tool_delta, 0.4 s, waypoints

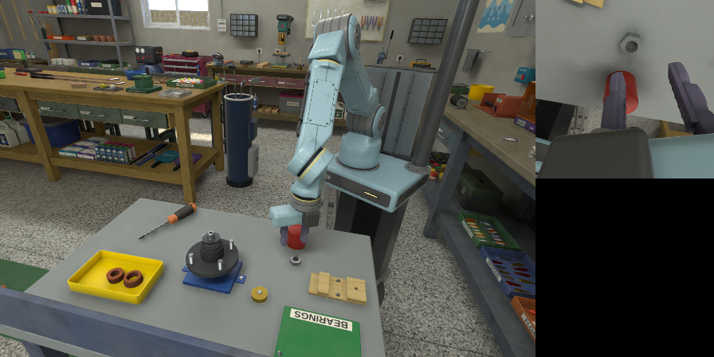R 93 428 529, -1 100 -1, -95 -1 -30, 39. Camera 505, 1 46 89, 100 -3 0

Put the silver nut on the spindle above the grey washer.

R498491559501499490500
